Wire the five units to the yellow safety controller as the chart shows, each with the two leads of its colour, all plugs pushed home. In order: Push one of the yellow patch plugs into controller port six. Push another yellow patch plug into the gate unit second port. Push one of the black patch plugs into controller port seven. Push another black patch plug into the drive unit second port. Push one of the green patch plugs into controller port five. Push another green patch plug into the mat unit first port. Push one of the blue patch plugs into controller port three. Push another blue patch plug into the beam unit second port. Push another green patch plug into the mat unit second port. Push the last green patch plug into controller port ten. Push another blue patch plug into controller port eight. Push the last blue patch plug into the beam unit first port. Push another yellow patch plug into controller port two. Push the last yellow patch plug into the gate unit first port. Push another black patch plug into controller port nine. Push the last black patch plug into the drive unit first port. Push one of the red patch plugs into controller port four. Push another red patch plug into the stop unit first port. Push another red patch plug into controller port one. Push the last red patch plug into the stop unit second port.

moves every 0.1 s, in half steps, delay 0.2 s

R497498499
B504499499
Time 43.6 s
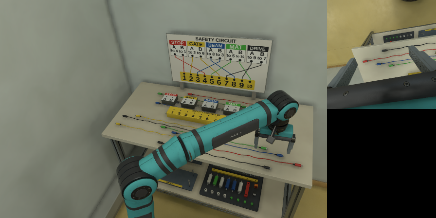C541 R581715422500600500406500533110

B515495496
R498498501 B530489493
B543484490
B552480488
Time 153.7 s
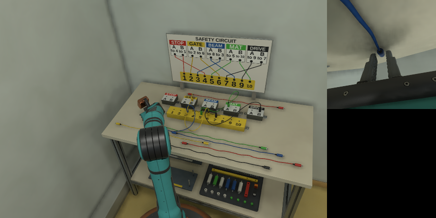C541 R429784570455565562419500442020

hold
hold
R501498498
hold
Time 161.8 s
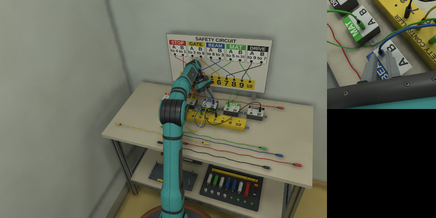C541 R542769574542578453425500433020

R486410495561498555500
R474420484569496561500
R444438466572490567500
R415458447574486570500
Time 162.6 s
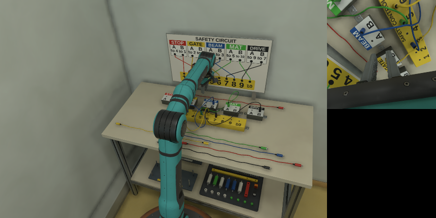C541 R527748567486598512432499427020

R347498404556476568500
R347504404544476559500
R346518403531476545500
R349536405518474529500
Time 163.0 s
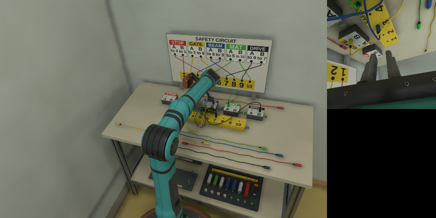C541 R504748553449578536442500419020

R362560413508474516500
R383582426502476508500
R417596446499480503500
R446602465498484501500
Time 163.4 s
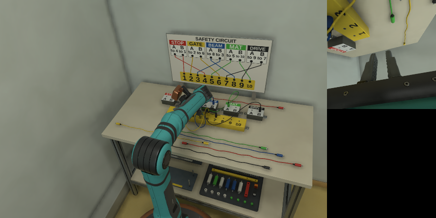C541 R481753540433565536453501412020

R473594480
R489582490500494500500
R495556493
R498534496
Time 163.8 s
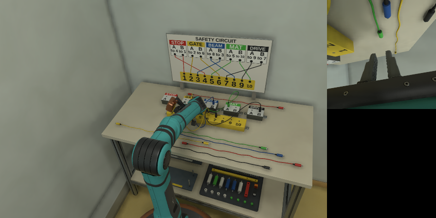C541 R473769534430564531460500408020

hold
R499506498
hold
hold
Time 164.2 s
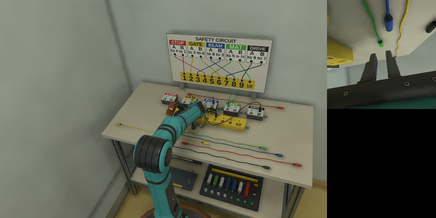C541 R472774534430564530461500408020

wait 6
R496502500
R492504501
R483514505500502500500
R474522511
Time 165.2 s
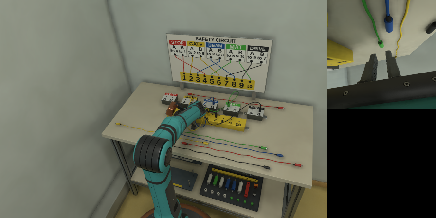C541 R472775534430564530461500408020

R461534515
R453540518
R452542519
R457536517
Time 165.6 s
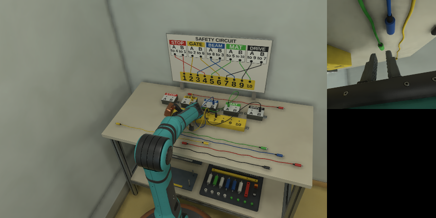C541 R469778536430564531460500408020

R468526512
R479516507
hold
hold
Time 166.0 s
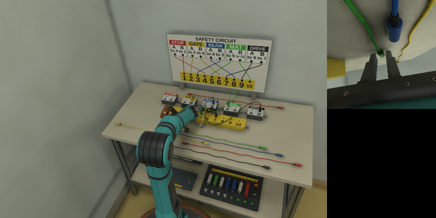C541 R462785539430564531460500408020

hold
hold
R499498498500500500480
hold
hold
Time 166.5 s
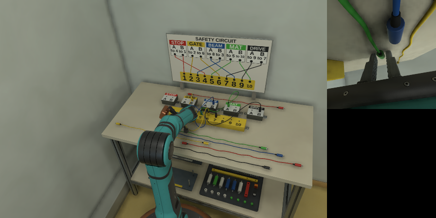C541 R461785539430564531460500408020

hold
R501496497
R505494496
R512484493
R526472489
R537456484
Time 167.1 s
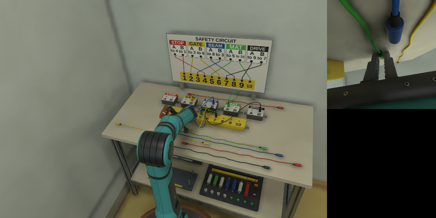C541 R461785539430564531460500408012

R543442479
R541430480
R532420484
R521410488
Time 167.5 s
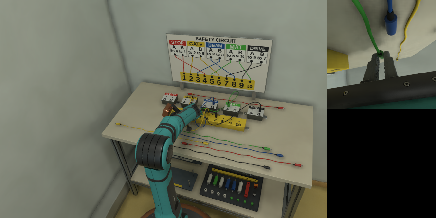C541 R466780537430564531460500409012

R513402494
R510396498499506498500
R516394502498516495500
R530404504493532490500
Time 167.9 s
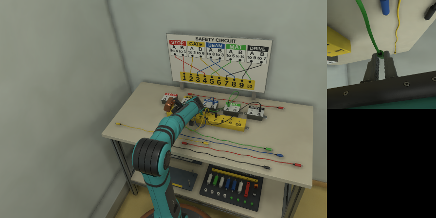C541 R470765535430565531460500408012

R551418509490550483500
R570440513484566477500
R585462516479580473500
R592478517473588473500
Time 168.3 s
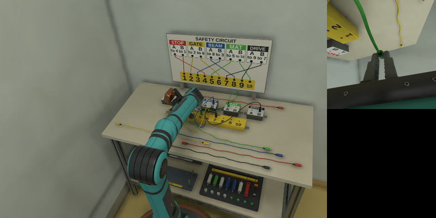C541 R475751536440570539445499417012

R595488519470592476500
R598494519467594477500
R598496520465594481500
R597498520463592485500
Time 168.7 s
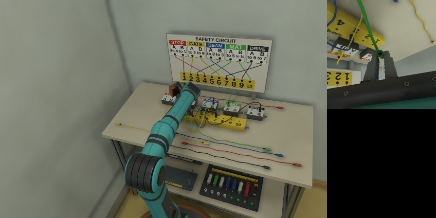C541 R489748539470582548414498449012

R597498520461592490500
R598498518460592497500
R599500518460594502500
R598498518460594507500
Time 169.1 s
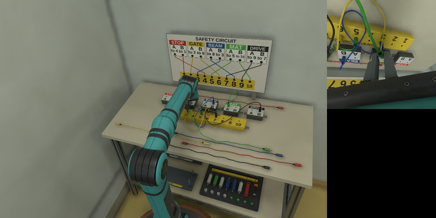C541 R504748542497593538400498496012

R598500518461594510500
R597500519463592515500
R597500518465592519500
R598500518468592525500
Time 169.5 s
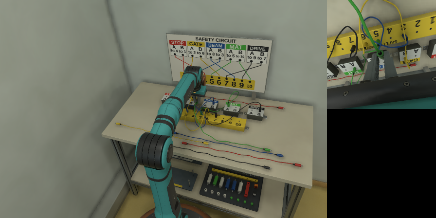C541 R517747545506598520408498539012

R599500518472592529500
R599500519475592532500
R596500518480592535500
R595500517484592537500
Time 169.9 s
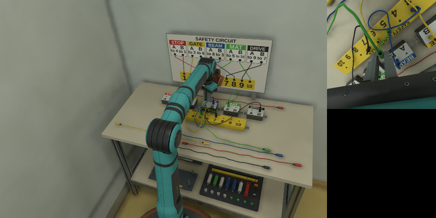C541 R534748548497600499442499582012

R595498517489590539500
R597498518494590540500
R596498520501590541500
R595498518506592540500
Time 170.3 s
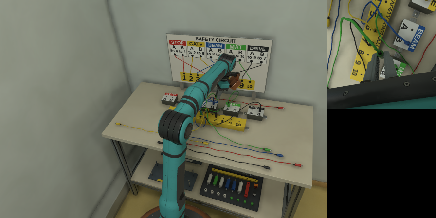C541 R548748551476597498488499599012

R595498518510592537500
R593506517515592536500
R589518516519590534500
R575536514521584530500
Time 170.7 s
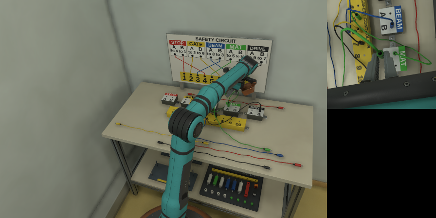C541 R561748554460591513530500595012

R557556509520572525500
R538568506518556516500
R520574503511536509500
R507562501506520503500
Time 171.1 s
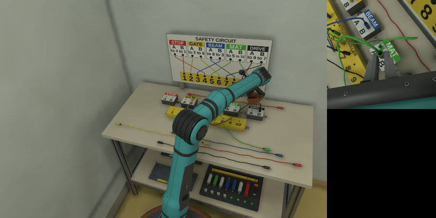C541 R575754557458579543572501569012

R500544500
R498524499
hold
R498502499500500500500
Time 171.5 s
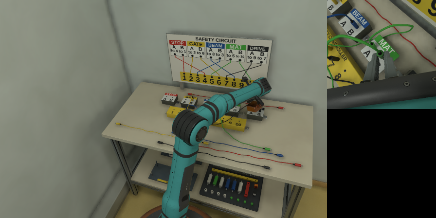C541 R577763557461577551580500560012

hold
hold
hold
hold
R496498499
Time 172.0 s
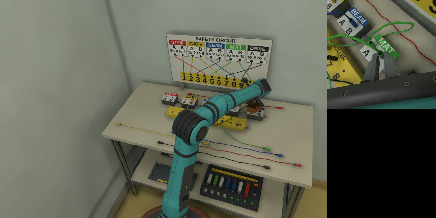C541 R577764557461577551580500560012

hold
R496496499
R496496499
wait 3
R497514500
R496530499
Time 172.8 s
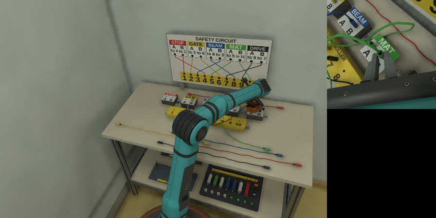C541 R577764557461577551580500560012

R496540499
R496538499
R498530499
R498524499
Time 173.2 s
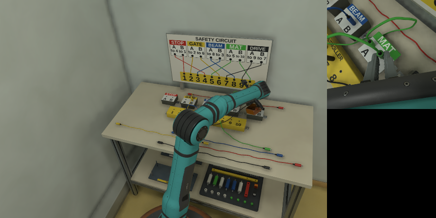C541 R576768557461577551580500560012

R498524499
R498526499
R497526500
R497526500
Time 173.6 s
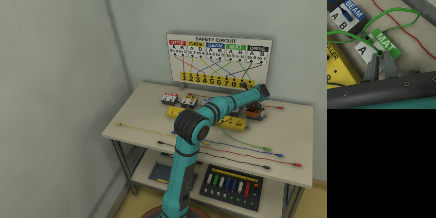C541 R577773557461576552580500560012

hold
hold
hold
hold
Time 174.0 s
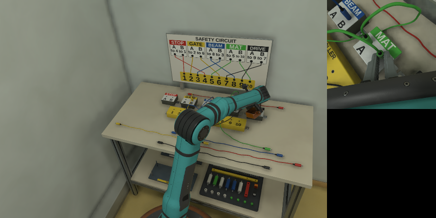C541 R577775557461576552580500560012

R497506500
R496498499497500498510
R496496499497500498508
hold
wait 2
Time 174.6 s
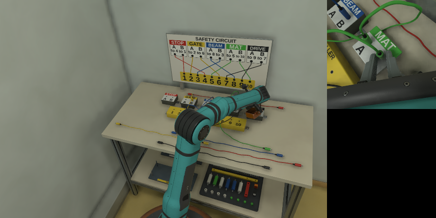C541 R576775557461576552580500560020

R500492497
R502488494
R509474484
R516460475
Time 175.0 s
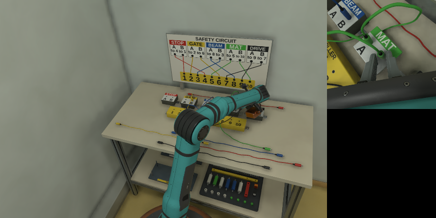C541 R576774557461577551580500560020

R522442467
R526430462
R522418467
R518412473
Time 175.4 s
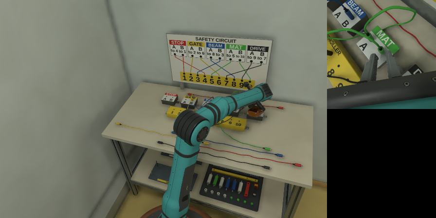C541 R579768554461577551580500560020

R510410477497498498500
R505414474490496493500
R502430451479492482500
R501448426465486471500
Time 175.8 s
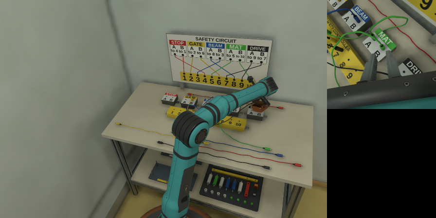C541 R582757550461577551580500560020

R503470396450478456500
R505484373440474447500
R506492358435470437500
R509494351433470431500
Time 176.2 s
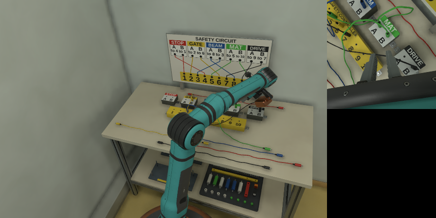C541 R583748538471590533575500566020

R508498347435470427500
R509502347436470423500
R507516349439470420500
R507532354444468419500
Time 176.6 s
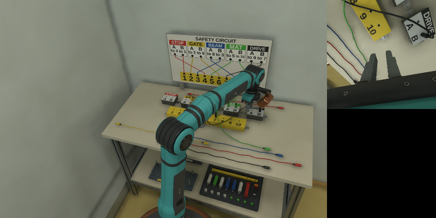C541 R584748516503600498564499577020

R505558368448468419500
R505578388453470423500
R500594420464474433500
R499600450473480448500
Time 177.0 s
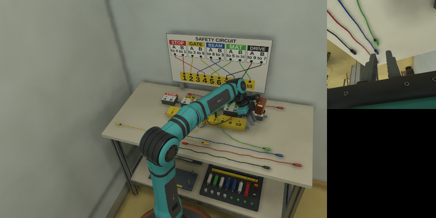C541 R586754494545585474550499586020

R499594476483486468500
R497582490
R498558496497496493500
R497536497
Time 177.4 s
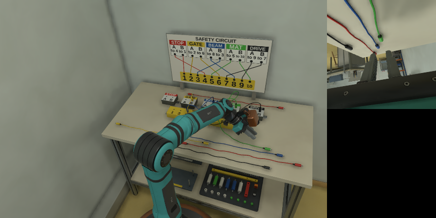C541 R586768486568566469541500591020

hold
hold
hold
hold
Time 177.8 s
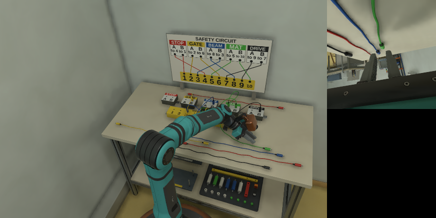C541 R586775486570564469540500592020

R503498497
R510500493
R527506486500502500500
R543514479
R558528472
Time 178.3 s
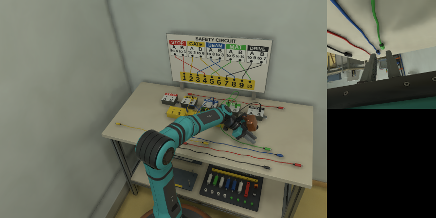C541 R587775485570564469540500592020

R565540469
R561546470
R554546474
R537532481
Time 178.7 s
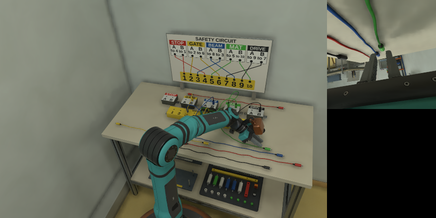C541 R595780481570565469541500591020

R523520487
hold
R503502497
hold
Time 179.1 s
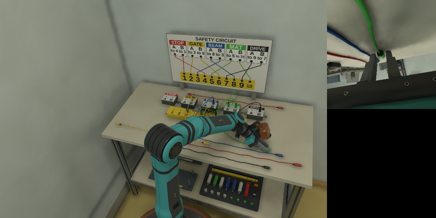C541 R602785479570565468541500591020

hold
hold
R497498499500500500480
hold
hold
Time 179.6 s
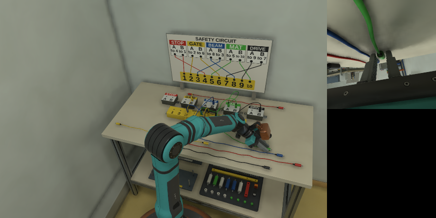C541 R602785478570564469541500591020

hold
R497496499
R494492501
R486482504
R474468510
R462454517
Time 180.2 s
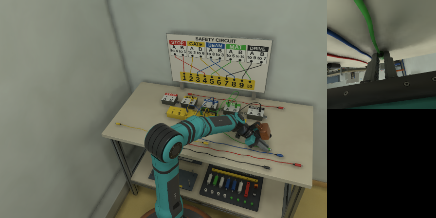C541 R602785478570564468541500591012

R454440521
R457428517
R466416513
R477406508
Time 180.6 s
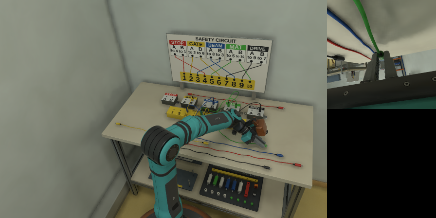C541 R596779481570564469541500591012

R487400506
R492394510503502507500
R488394518507506516500
R483404536517510532500
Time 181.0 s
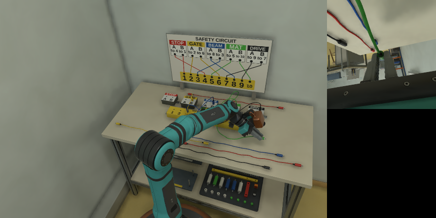C541 R593765483570565469541500591012

R475420560527516549500
R467444580536520567500
R461466596543522577500
R458482603549524582500
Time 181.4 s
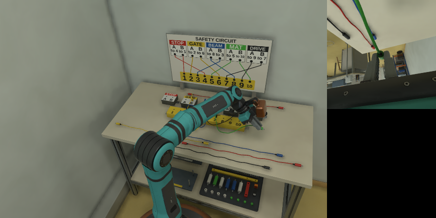C541 R591751488556578471546500589012

R456490607556524583500
R455494606559526583500
R456496607562526581500
R458504602564526577500
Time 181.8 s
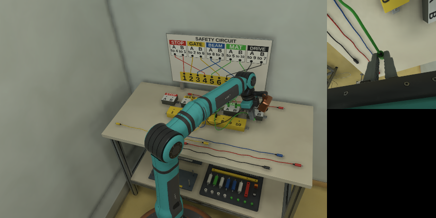C541 R584748504515598490557500582012

R459514600566524575500
R464534585563524570500
R474554566558522559500
R483568543545518545500
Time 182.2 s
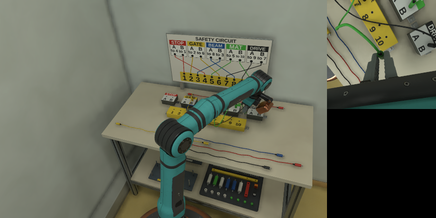C541 R579749518480596518567500575012

R490574524531512528500
R495564509
R496548502507504507500
R496528499
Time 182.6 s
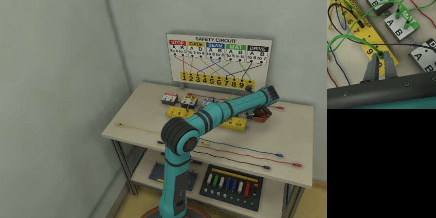C541 R575759527458578546574500568012

hold
R499504499
hold
hold
